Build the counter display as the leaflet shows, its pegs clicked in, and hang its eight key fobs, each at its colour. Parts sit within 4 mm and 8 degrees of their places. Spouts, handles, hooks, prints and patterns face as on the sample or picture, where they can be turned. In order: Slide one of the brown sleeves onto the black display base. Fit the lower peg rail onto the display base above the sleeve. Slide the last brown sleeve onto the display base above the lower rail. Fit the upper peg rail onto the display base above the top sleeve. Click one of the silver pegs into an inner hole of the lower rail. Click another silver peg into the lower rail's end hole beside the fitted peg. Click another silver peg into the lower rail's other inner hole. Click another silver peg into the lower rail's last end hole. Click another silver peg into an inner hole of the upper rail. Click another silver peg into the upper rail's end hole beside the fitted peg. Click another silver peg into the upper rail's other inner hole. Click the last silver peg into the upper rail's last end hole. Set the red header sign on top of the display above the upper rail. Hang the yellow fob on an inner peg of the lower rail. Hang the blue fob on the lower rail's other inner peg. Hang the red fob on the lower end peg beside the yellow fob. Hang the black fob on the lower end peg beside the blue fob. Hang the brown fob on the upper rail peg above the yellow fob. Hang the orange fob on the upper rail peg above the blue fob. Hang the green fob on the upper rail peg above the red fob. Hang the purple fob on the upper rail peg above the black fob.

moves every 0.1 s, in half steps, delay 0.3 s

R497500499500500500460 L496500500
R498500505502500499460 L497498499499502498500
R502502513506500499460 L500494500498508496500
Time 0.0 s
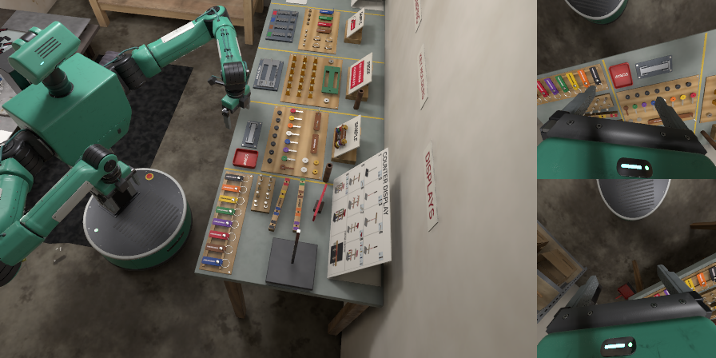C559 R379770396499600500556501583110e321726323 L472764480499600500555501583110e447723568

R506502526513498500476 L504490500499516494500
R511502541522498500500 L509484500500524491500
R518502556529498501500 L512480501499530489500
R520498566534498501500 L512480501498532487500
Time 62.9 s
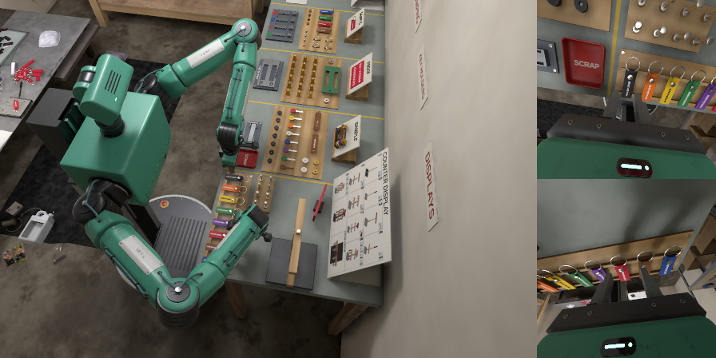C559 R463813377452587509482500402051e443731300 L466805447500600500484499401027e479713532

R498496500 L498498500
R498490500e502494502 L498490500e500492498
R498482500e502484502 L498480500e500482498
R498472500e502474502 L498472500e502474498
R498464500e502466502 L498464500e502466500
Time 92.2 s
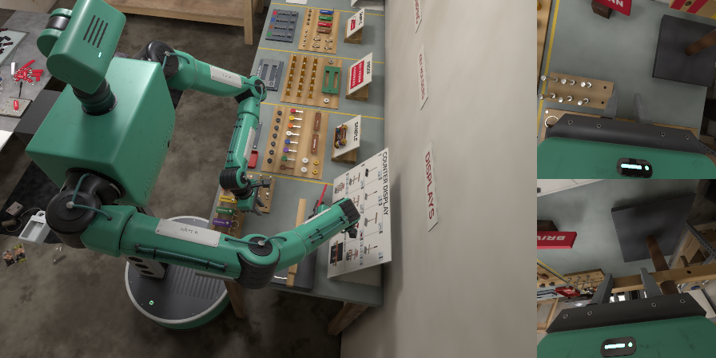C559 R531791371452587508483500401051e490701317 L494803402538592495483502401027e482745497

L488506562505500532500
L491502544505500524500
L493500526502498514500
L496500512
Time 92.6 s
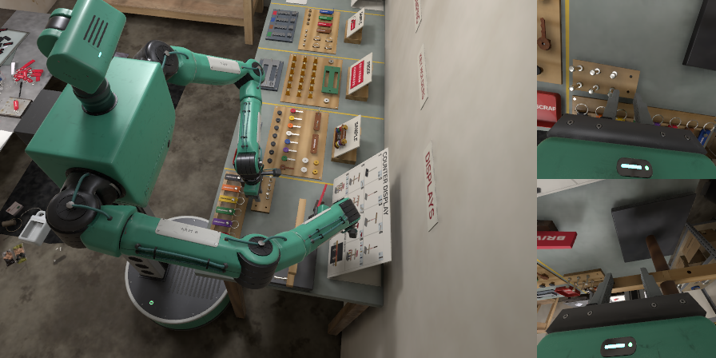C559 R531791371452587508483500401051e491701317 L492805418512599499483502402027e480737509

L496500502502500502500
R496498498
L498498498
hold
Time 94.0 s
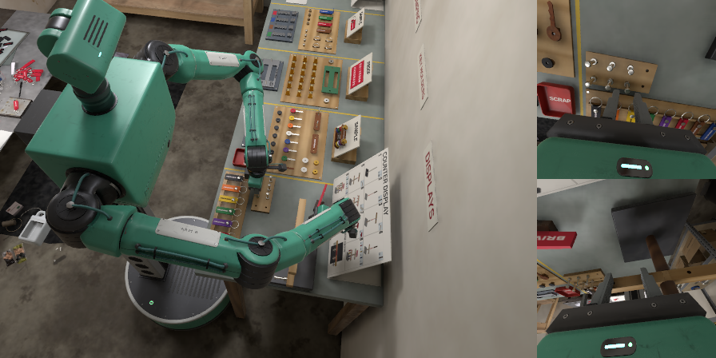C559 R531791371452587508483500401051e490701317 L491806425499600502483501401027e479734514

L496542498
L498534498
L500520498
L498510498
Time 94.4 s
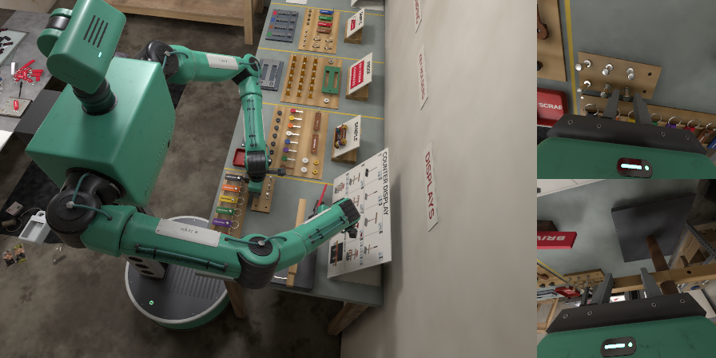C559 R531791371452587508483500401051e490701317 L490815425500600501483501401027e478737513

hold
hold
L498498498500500500474
hold
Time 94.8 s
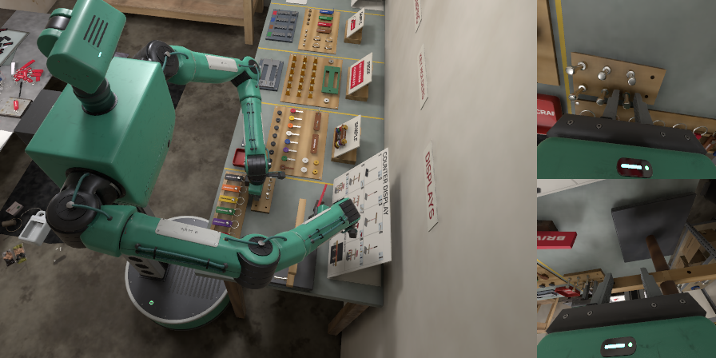C559 R531791371452587508483500401051e490701317 L490819425500600501483501401027e477739512

hold
hold
L498496500
L498484500
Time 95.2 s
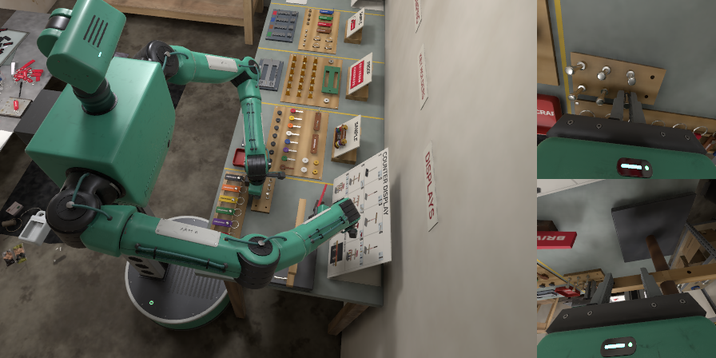C559 R531791371452587508483500401051e490701317 L490819425500600501483500401010e477739512

L498472496500500498500
L502462486500500490500
L507456476497500480500
L511460466495500470500
L513466460495500466500
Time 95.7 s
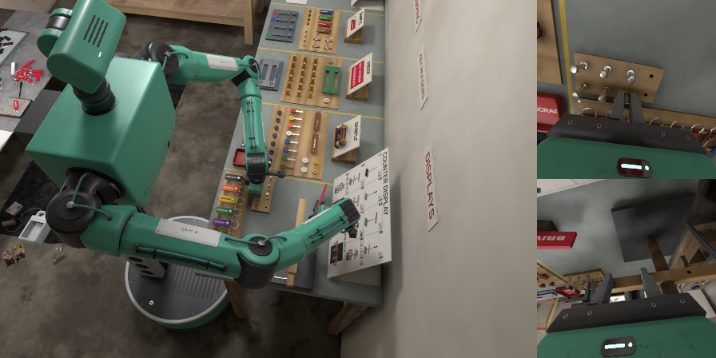C559 R531791371452587508483500401051e490701317 L490816425500600500483500401010e477738513

L513468458495500464500
L513468456493500462500
L513468456493500462500
L513468458495500464500
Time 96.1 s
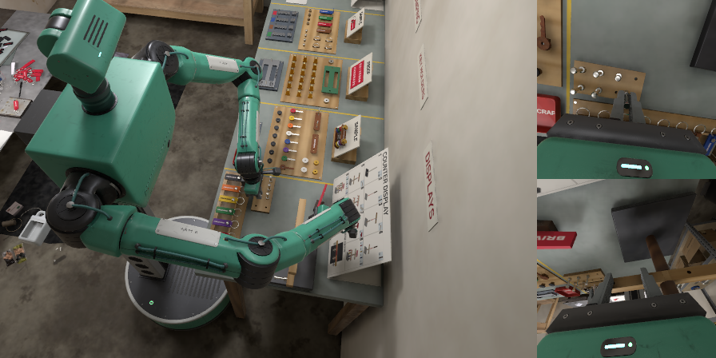C559 R531791371452587508483500401051e490701317 L493808418520598498483501401010e478739510

L513468460495500464500
L513466458493500462500
L513468456493502462500
L513470456495502464500
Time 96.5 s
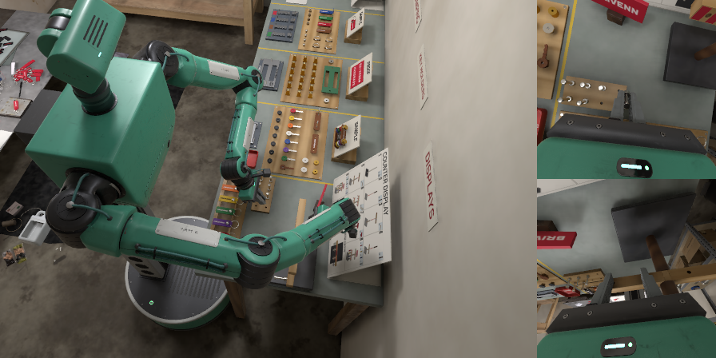C559 R531791371452587508483500401051e490701317 L497801408547588494483502401010e479743503

L513476456495500464500e511518454
L511480454493500462500e509518452
L511486452493500462500
L511490452493500464500
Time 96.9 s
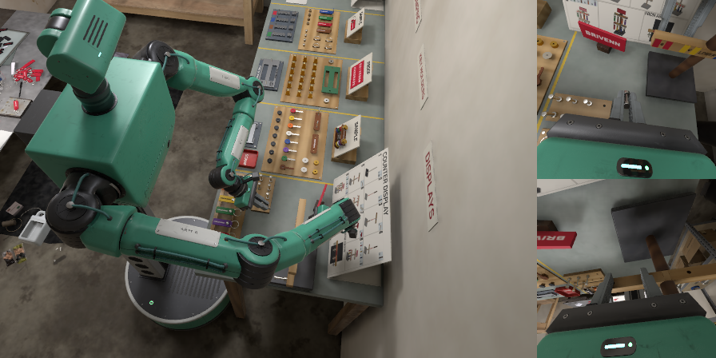C559 R531791371452587508483500401051e490701317 L500794399569571489483502402010e480748495

R496498498 L511492452493500464500
L511494452495500464500
L509494452495500464500
L509494452493500464500
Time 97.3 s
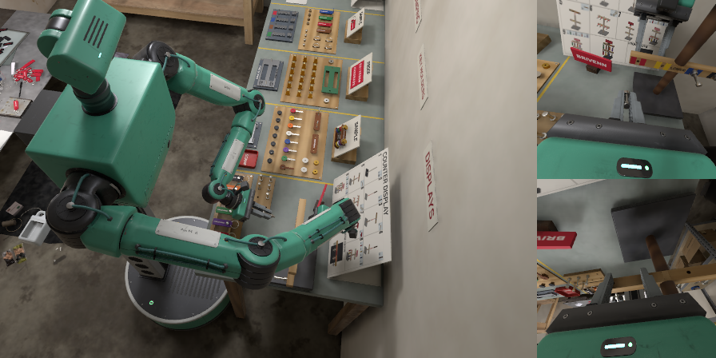C559 R531791371452587508483500401051e491701316 L503792388586548486483502401010e481753484

L509494452493500464500
L511494454495502466500
L521494461495502474500e509498454
L533496471497500482500
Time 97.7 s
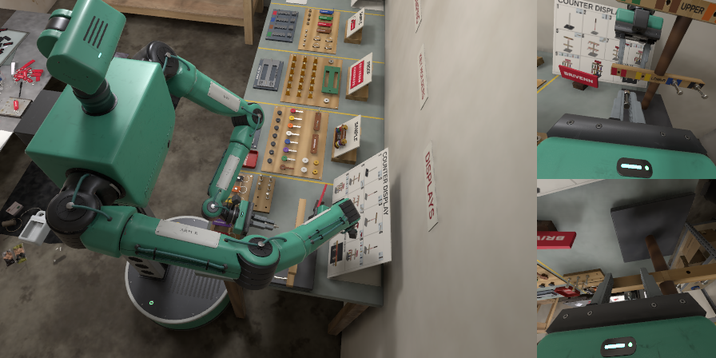C559 R531791371452587508483500401051e490701316 L506790378596522485484502401010e480757471

L535498483
L528498491500500498500
L514496498
L502498500
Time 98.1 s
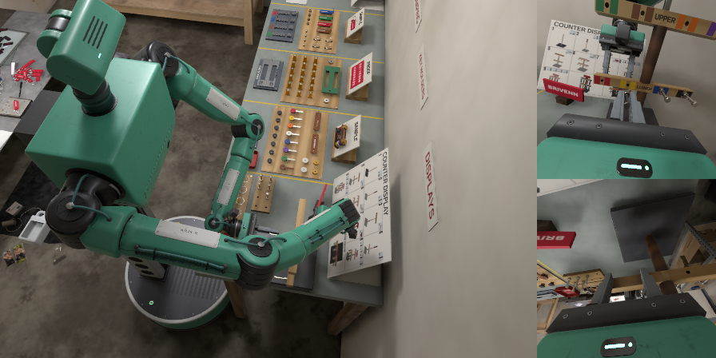C559 R531791371452587508483500401051e490701316 L511790369599501484484502401010e481757461

hold
hold
R496498500 L504498500
R494498500500500498500 L508498498500502498500
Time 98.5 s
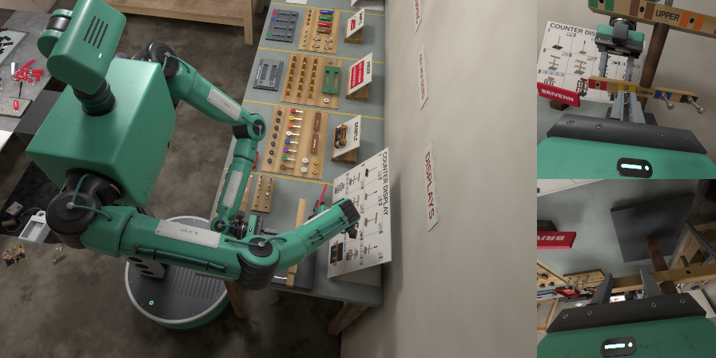C559 R531791371452587508483500401051e490701316 L515790368599500484484502401010e482757460

R494498500 L508498498
L508498500
R496498500 L510498500
R494498500 L510498498
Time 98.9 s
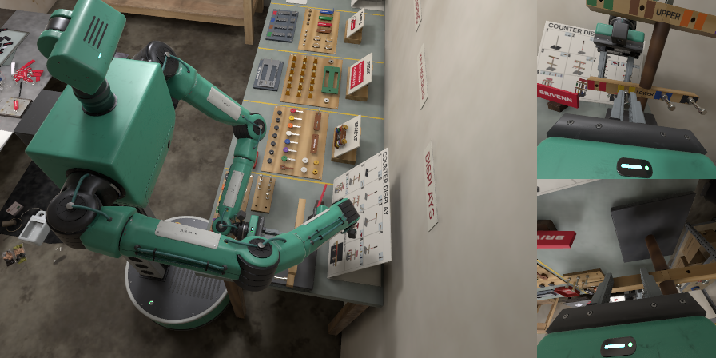C559 R530791371453588508483500401051e490700316 L517790367599499483483502401010e482756460

L512498498
R488500502 L514498498
R486500502 L516498498
R484500504 L520498497
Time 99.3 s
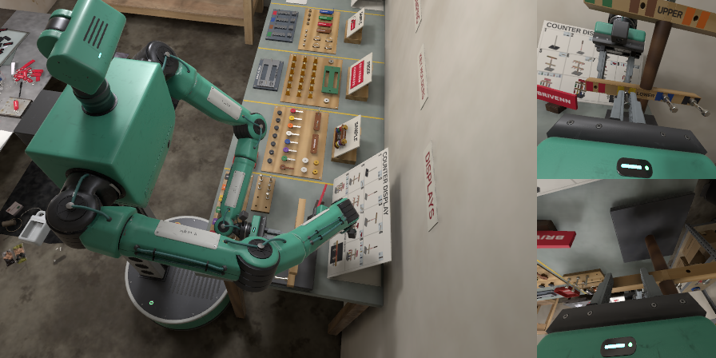C559 R530791371453588508483500401051e490700315 L518790367599499483483502401010e483756460

R482502505 L524496497
R480502505 L526496497
hold
R480504505 L522496497500500500500
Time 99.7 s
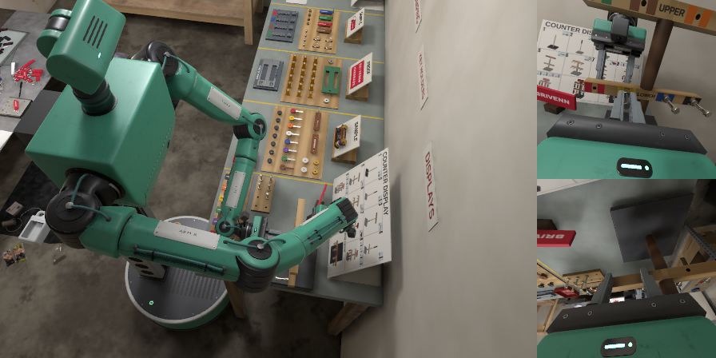C559 R530791371454588508484500401051e490700314 L520790367599499483483502402010e483756460

R488504504 L518496499
R494504502 L512496500
R498504502 L506496502
R500504502 L500496502
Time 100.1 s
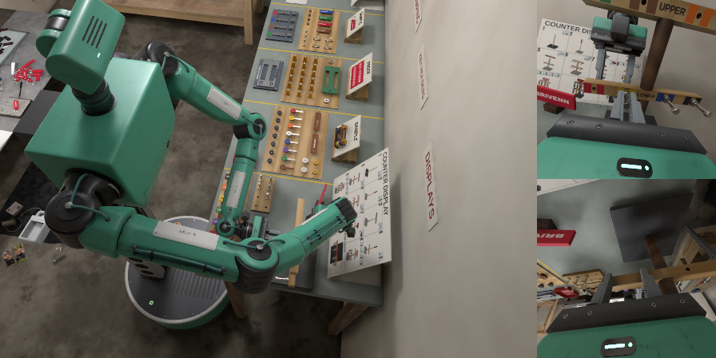C559 R530790371454589508483500401051e490699314 L520790367599500483483502401010e483756460

L498496502
hold
hold
hold
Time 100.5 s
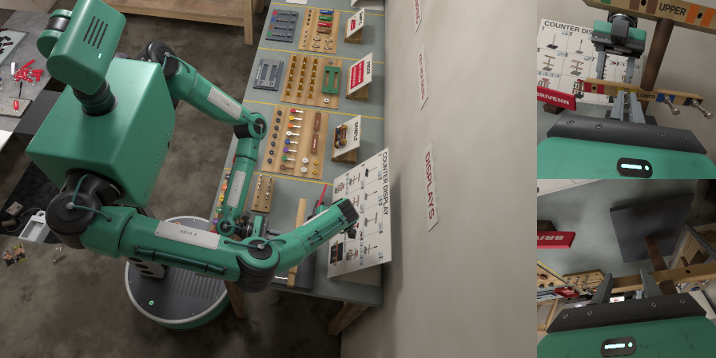C559 R530791371453588508483500401051e490701315 L520790367598500483483502402010e483756461

hold
hold
R498498502
hold
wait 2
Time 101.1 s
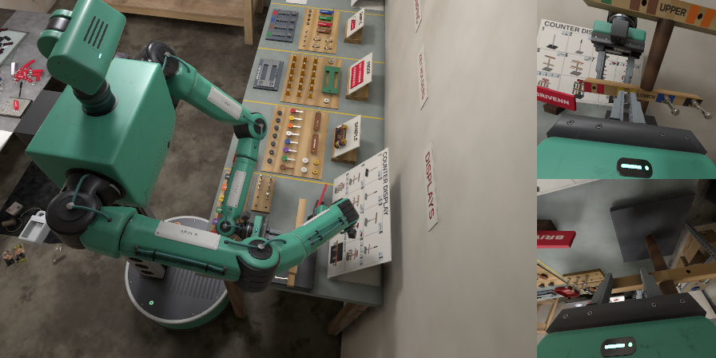C559 R530791371453588508483500401051e490701315 L520790367598500483483502402010e483756461

L498498500500498500515
hold
hold
hold
L488498502
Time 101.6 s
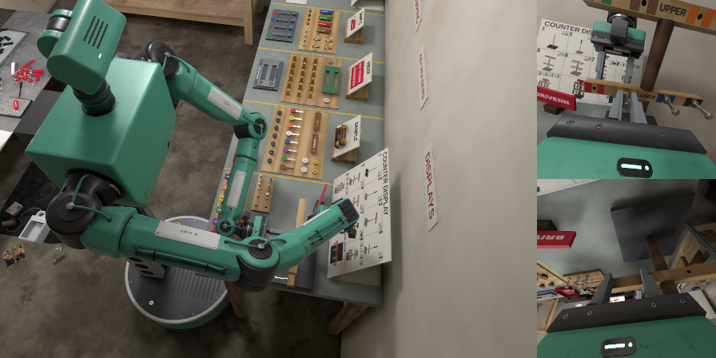C559 R530791371453588508483500401051e490701315 L520790367599500483483502401024e483756460

L472498505e500500500
L458500511500500502500
L447502518500500506500
L451504528502500514500
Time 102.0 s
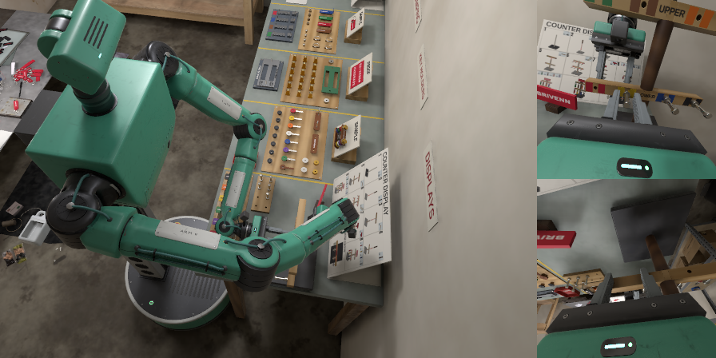C559 R530791371453588508483500401051e490701315 L518790367599500484484502401025e482756460

L467508533505500522500
L485512538505500528500
L495516542505500532500
L497516542505500534500
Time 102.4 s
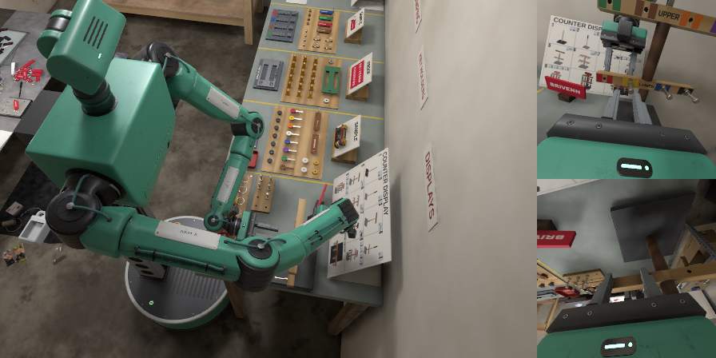C559 R530791371453588508483500401051e490701315 L508791372598508483483502401025e480758464

L495514542507500536500
R496498500 L495514540507500536500e509478546
L495514540507500536500
L495514542507500534500
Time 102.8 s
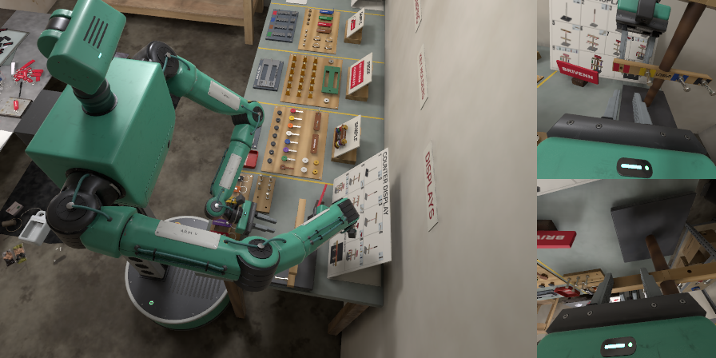C559 R530791371453588508483500401051e490701315 L507794381593533484483502402025e480756475

L493512542507500534500
L493512542505498536500
L491512540505498536500
L491512542507500534500
